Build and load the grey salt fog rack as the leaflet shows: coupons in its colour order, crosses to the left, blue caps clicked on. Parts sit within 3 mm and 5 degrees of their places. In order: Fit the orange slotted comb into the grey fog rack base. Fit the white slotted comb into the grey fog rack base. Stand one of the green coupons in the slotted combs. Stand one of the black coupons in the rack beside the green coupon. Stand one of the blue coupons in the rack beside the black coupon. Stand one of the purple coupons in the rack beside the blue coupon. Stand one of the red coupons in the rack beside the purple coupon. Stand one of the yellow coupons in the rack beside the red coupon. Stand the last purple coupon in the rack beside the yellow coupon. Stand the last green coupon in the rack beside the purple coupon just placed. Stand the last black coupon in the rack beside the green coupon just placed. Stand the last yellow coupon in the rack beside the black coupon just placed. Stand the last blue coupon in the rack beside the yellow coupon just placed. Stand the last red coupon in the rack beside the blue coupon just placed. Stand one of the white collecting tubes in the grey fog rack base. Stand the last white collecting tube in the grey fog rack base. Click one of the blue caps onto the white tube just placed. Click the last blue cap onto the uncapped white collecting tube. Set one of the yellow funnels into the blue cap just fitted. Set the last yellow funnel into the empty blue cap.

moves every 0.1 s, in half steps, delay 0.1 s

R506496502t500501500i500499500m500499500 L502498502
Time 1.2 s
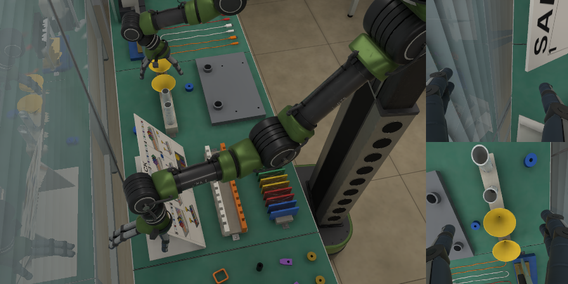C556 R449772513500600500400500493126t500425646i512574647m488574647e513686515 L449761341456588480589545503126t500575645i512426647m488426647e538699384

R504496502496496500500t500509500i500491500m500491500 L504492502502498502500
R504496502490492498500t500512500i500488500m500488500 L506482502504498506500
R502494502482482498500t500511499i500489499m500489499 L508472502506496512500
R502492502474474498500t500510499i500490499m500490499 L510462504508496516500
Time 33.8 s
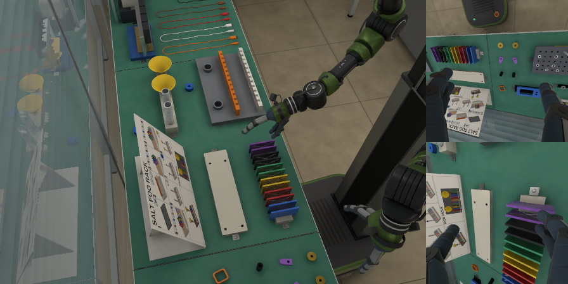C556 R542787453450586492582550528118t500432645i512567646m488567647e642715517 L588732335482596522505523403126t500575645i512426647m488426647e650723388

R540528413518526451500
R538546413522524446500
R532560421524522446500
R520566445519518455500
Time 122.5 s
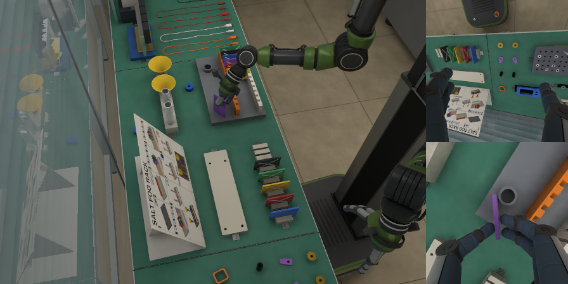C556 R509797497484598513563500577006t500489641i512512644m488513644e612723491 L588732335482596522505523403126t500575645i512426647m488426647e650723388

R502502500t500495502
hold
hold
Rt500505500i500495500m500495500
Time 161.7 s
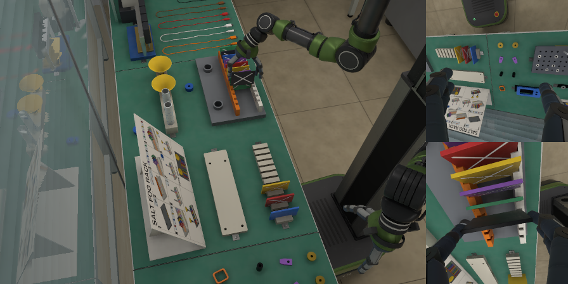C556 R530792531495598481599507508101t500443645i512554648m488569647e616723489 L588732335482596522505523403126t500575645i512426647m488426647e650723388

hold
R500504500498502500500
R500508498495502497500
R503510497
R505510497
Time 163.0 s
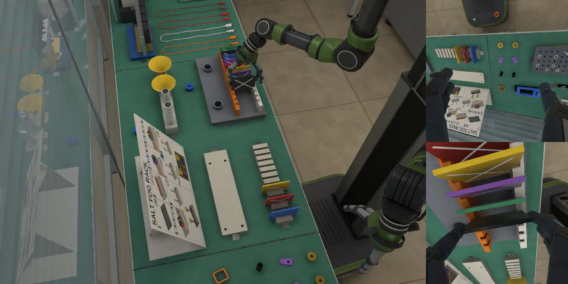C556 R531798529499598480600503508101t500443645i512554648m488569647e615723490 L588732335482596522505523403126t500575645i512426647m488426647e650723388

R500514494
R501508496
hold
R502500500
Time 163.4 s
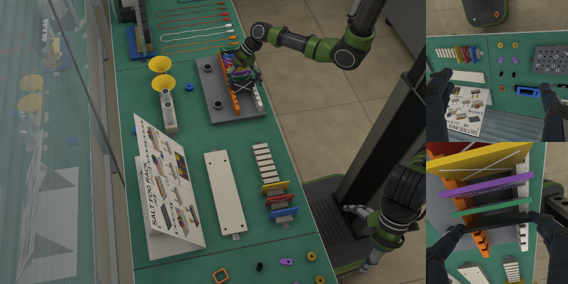C556 R530802528504598481599498510101t500443645i512554648m488569647e613723491 L588732335482596522505523403126t500575645i512426647m488426647e650723388

hold
hold
Rt500487499i500510500
Ri500511499
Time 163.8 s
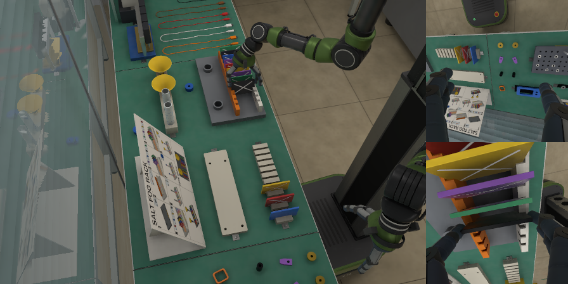C556 R530802528504598481600498510101t500443645i512554648m488569647e613723492 L588732335482596522505523403126t500575645i512426647m488426647e650723388

Rt500486499i500514498
Rt500491499i500511498
Rt500500501i500504499
Rt500504501i500499500
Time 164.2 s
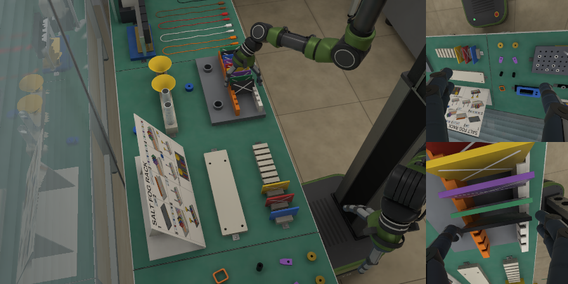C556 R530802528504598481600498510123t500428644i512567647m488569647e613723492 L588732335482596522505523403126t500575645i512426647m488426647e650723388

Rt500505501
hold
hold
Rt500501500
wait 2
R500480506t500499500i500501500m500498500
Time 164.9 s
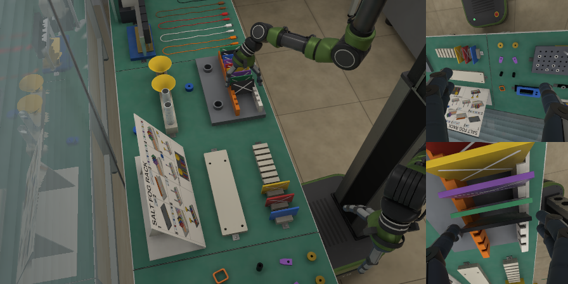C556 R530802528504598481600498510117t500433646i512566647m488569647e613723492 L588732335482596522505523403126t500575645i512426647m488426647e650723388

R500458510
R496432501499498506500
R493420478499494512500
R493430430497490520500
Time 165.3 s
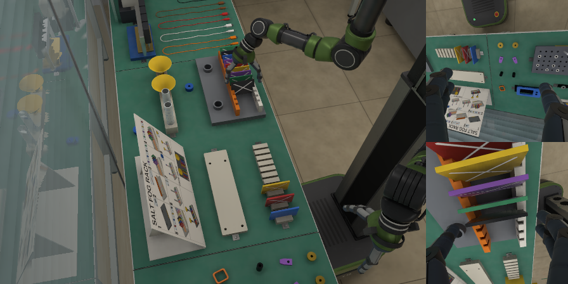C556 R530796529503598481599499510118t500432645i512567646m488567647e613723491 L588732335482596522505523403126t500575645i512426647m488426647e650723388

R493454387496488526500
R492478358494486532500
R489494347496486534500
R489504347495484536500
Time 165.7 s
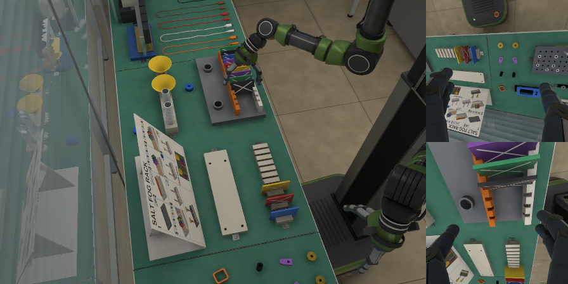C556 R527787513491597479598512516118t500432645i512567646m488567647e624723485 L588732335482596522505523403126t500575645i512426647m488426647e650723388

R491510347493486535500
R499512349493488537500
R506512353495494538500
R516508370495500538500
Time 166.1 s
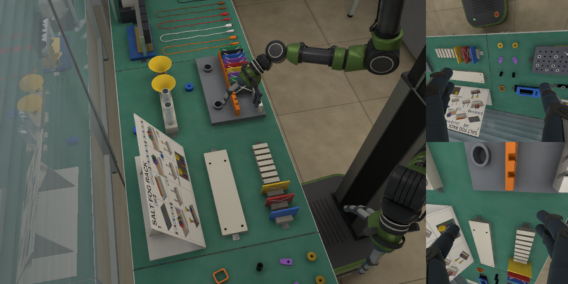C556 R525788486473593475591533524118t500432646i512567646m488567647e637720485 L588733335482596522505523403126t500575645i512426647m488426647e650723387

R523500390493504535500
R533502403496508526500
R542508405499512514500
R547510404501512504500
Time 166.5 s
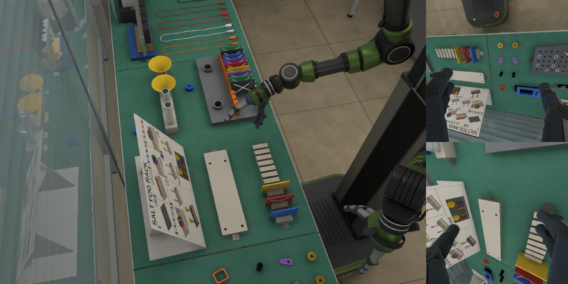C556 R527788466454585474583551522118t500432646i512567646m488567647e647718494 L588732335482596522505523403126t500575645i512426647m488426647e650723388

R548506409504510499500
R549504413506510491500
R551504412512510484500
R555506404516512477500
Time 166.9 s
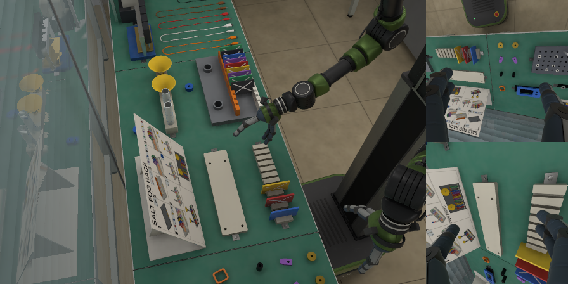C556 R535789450452585479584552518118t500432646i512567646m488567647e642717509 L588732335482596522505523403126t500575645i512426647m488426647e650723388

R560508393522514468500
R566514387529518460500
R567524379535518451500
R566534376538518448500
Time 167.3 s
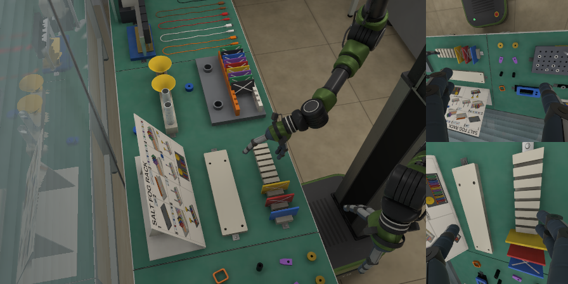C556 R544791432465593493592536515118t500432646i512567646m488567647e626721508 L588732335482596522505523403126t500575645i512426647m488426647e650723388

R555548394533514452500
R540560421526508463500
R523562458514504477500
R510556484
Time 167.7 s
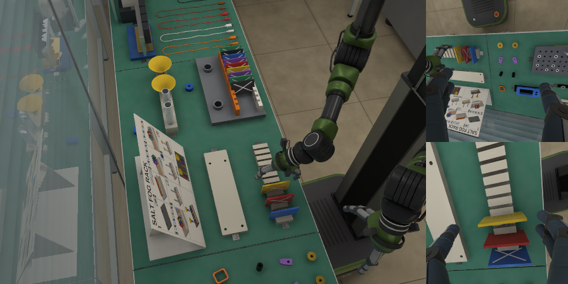C556 R555799414491599514599507511118t500432646i512567646m488567647e612723484 L588733335482596522505523403126t500575645i512426647m488426647e650723388

R502550499
R500544502
R500530502
R500514500500500500500
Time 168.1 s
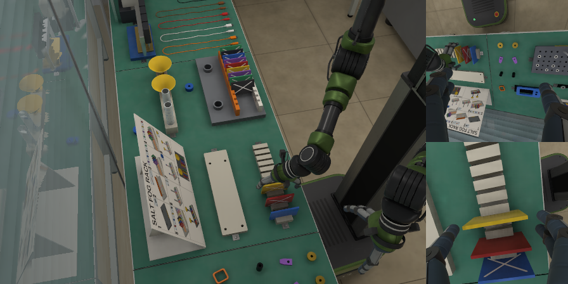C556 R556809412496598517599502511118t500432646i512567646m488567647e609722478 L588732335482596522505523403126t500575645i512426647m488426647e650723388

hold
hold
hold
hold
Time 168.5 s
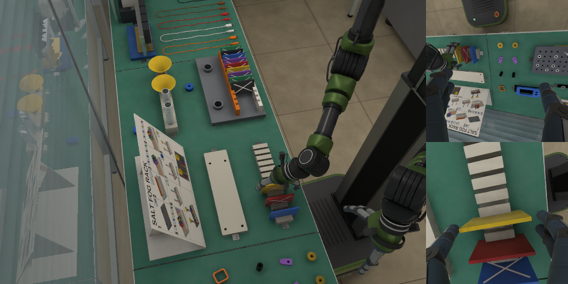C556 R556811412497598517599502511118t500432646i512567646m488567647e608722477 L588733335482596522505523403126t500575645i512426647m488426647e650723388

hold
R501498504
R501498504
R501498504500502500500
hold
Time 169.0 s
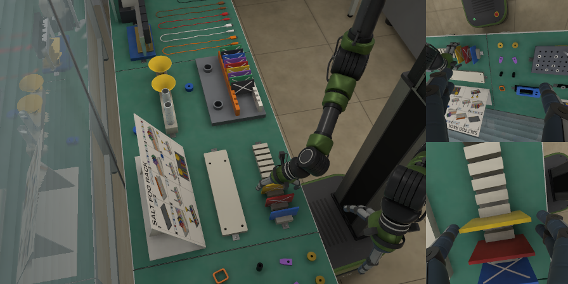C556 R556811412496598517599502511118t500432646i512567646m488567647e608722477 L588733335482596522505523403126t500575645i512426647m488426647e650723388

hold
hold
Rt500511500i500487501m500502500
Ri500483503
Ri500483502
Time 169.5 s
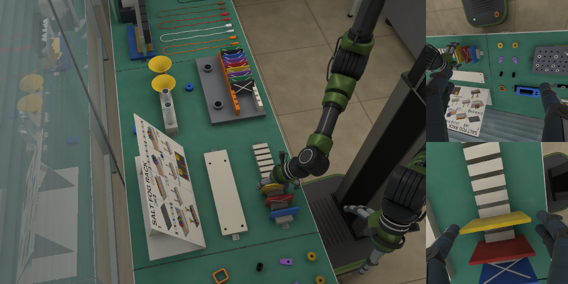C556 R556811412497598517599502510114t500435646i512564647m488568647e608722477 L588733335482596522505523403126t500575645i512426647m488426647e650723388

Ri500487500
Rt500504500i500486500
Rt500507500i500483499
Rt500510500i500480499
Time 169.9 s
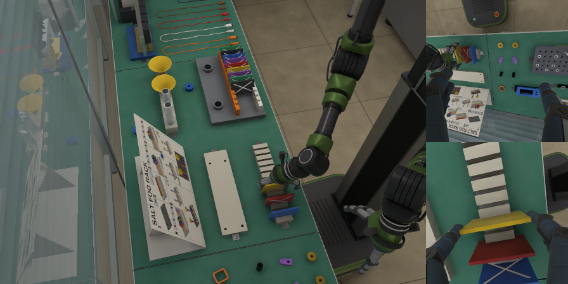C556 R556811412497598517599502510104t500440645i512552648m488569646e608722477 L588733335482596522505523403126t500575645i512426647m488426647e650723388

Rt500513501i500478499
Rt500516502
Rt500519503
hold
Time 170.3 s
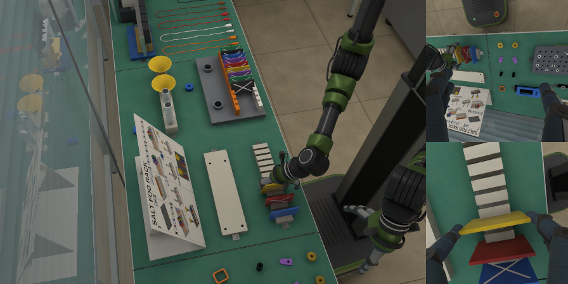C556 R556811412497598517599502510103t500440644i512551648m488569646e608722477 L588733335482596522505523403126t500575645i512426647m488426647e650723388

hold
hold
hold
R501478502
R501454502
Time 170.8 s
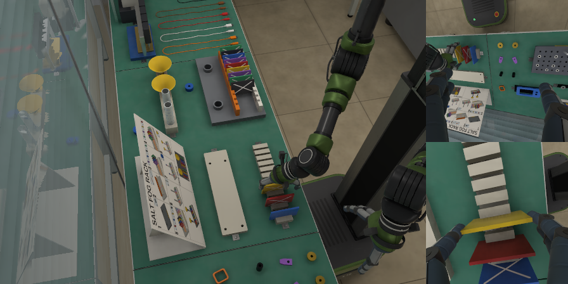C556 R556810412497598517599502510101t500443646i512553647m488569646e608722477 L588733335482596522505523403126t500575645i512426647m488426647e650723388

R501430502
R501414504498500501500
R492406523493496513500
R480404547483492527500
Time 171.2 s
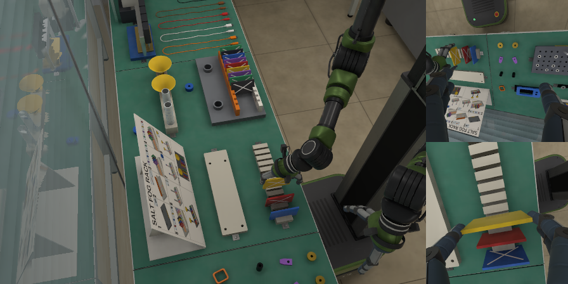C556 R556798412496599516599503510101t500443646i512553647m488569647e610723481 L588733335482596522505523403126t500575645i512426647m488426647e650723388

R466422578473486543500
R454442600467482551500
R450462611464478553500
R448476611467476549500
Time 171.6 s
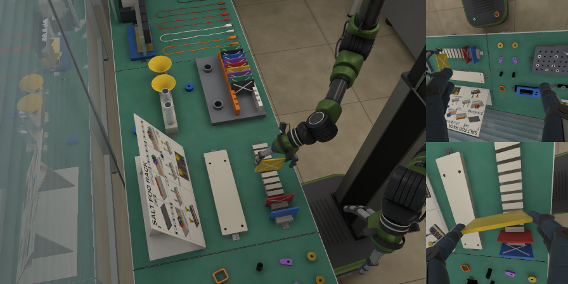C556 R549786425471596499595528516101t500443646i512554647m488569647e619723500 L588733335482596522505523403126t500575645i512426647m488426647e650723388

R450486603473478543500
R451494595477478533500
R455496588483480525500
R458498584490484516500
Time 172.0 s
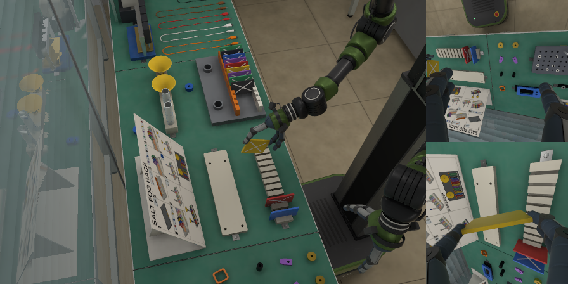C556 R538783442451585479582553520101t500443646i512554647m488569647e636717515 L588732336482596522505523403126t500575645i512426647m488426647e650723388

R458496586496486507500
R457492588500486500500
R462492587504486491500
R471496583509488480500
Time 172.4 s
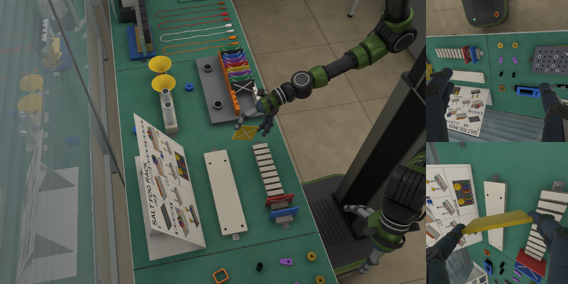C556 R531782456450582472578557526101t500443646i512554647m488569647e649716504 L588732335482596522505523403126t500575645i512426647m488426647e650723387

R478504587512492470500
R483502601512496460500
R488496621511502457500
R500488638508512461500
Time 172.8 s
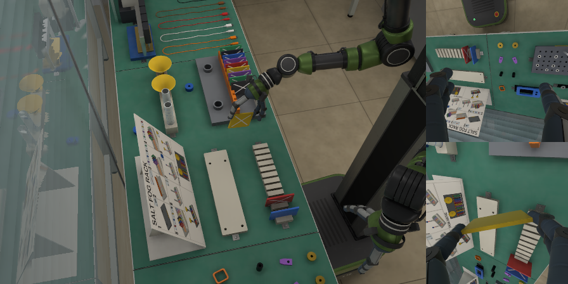C556 R527782472467591475585541533101t500443646i512554647m488569647e646718490 L588732335482596522505523403126t500575645i512426647m488426647e650723388

R512484649504520466500
R519486653503526472500
R523492654502526474500
R519504653502526476500
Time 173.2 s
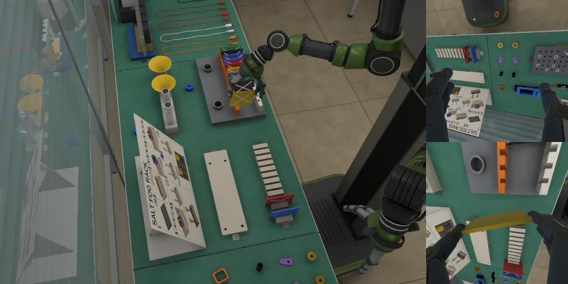C556 R529780498483596479595522523101t500443646i512554647m488569647e636720483 L588733335482596522505523403126t500575645i512426647m488426647e650723388

R515518644501524478500
R510542618500520482500
R505558586502514484500
R502558548502508490500
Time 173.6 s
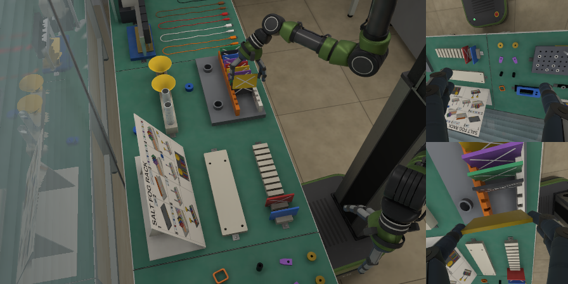C556 R532785521493598481599509510101t500443646i512554647m488569647e624723483 L588732335482596522505523403126t500575645i512426647m488426647e650723388

R501546521
R503526505
hold
hold
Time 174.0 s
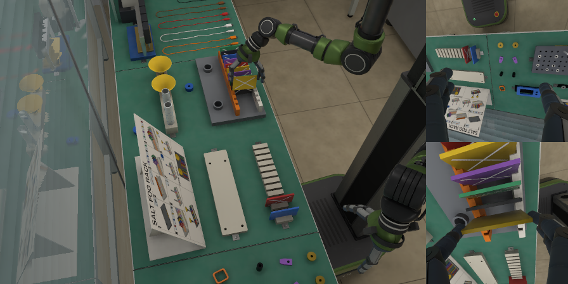C556 R532792525496598482600506507101t500443646i512554647m488569647e620723486 L588732335482596522505523403126t500575645i512426647m488426647e650723388

R500498498500500500500
hold
hold
R500502500496500501500
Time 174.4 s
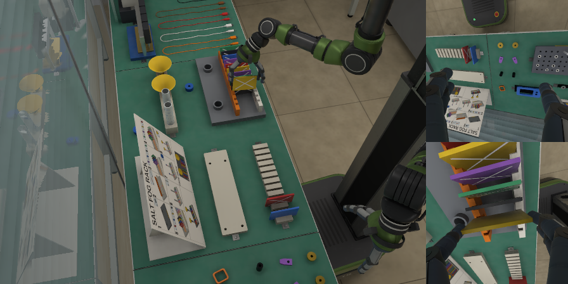C556 R532792525496598482600506507101t500443646i512554647m488569647e620723486 L588732335482596522505523403126t500575645i512426647m488426647e650723388

R499506498494502500500
R501510496
R503512497
R509512496
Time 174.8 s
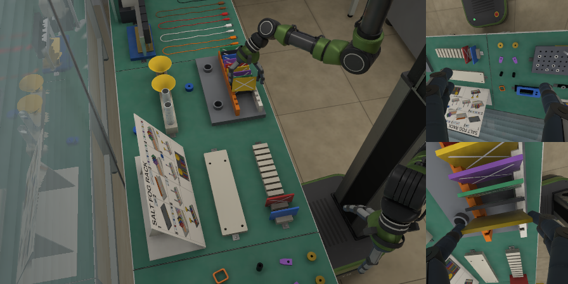C556 R531794525495598479600506506101t500443646i512554647m488569647e619723487 L588732335482596522505523403126t500575645i512426647m488426647e650723388

R511510497
R509512496
R505514495500498500500
R500518494501496496500
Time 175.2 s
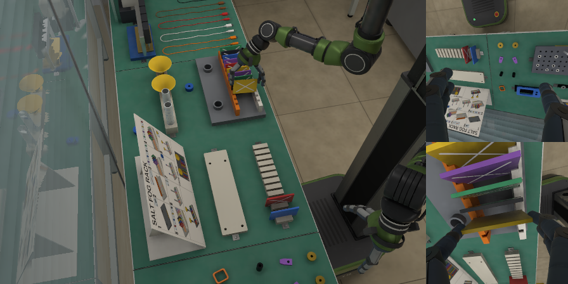C556 R532796524495598479600506506101t500443646i512554647m488569647e620723486 L588732335482596522505523403126t500575645i512426647m488426647e650723388

R496522491502496490500
R494522490501496488500
R496520491501496488500
R498514493
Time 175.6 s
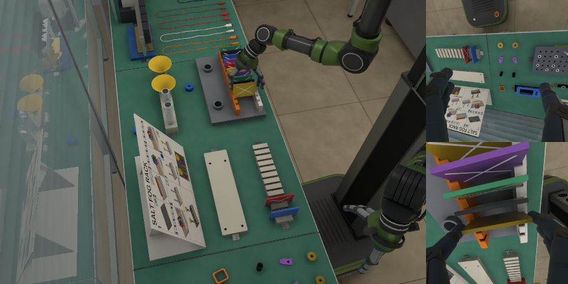C556 R532800522501598480600501509101t500443646i512554647m488569647e618723488 L588732335482596522505523403126t500575645i512426647m488426647e650723388

R501510496
hold
hold
hold
